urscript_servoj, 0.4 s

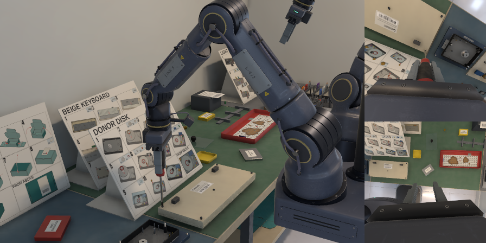R joints 23 -23 11 105 -7 72 -24, 326 -326 463, 39 5 -92, 15 -99 1, 38. L joints -12 38 -15 97 -14 46 -151, 489 209 166, 0 0 -100, -33 95 0, 29. Torso joints 589. Base. Camera -234 1229 754, 50 -80 -34, -85 -53 -2
servoj([0.3942, -0.4071, 0.1833, 1.8273, -0.1154, 1.2593, -0.4213]) # right
rq_move(166) # right
servoj([-0.2165, 0.6691, -0.2699, 1.6956, -0.2526, 0.8093, -2.6312]) # left
rq_move(188) # left
set_torso([0.589])
set_base([0.000, 0.000, 0.0000])

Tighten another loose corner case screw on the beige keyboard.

servoj([0.3941, -0.4083, 0.1824, 1.8291, -0.1151, 1.2584, -0.4221]) # right
servoj([-0.3096, 0.6810, -0.3972, 1.6942, -0.1420, 0.8073, -2.2877]) # left
rq_move(255) # left
set_base([0.000, 0.000, -0.0003])
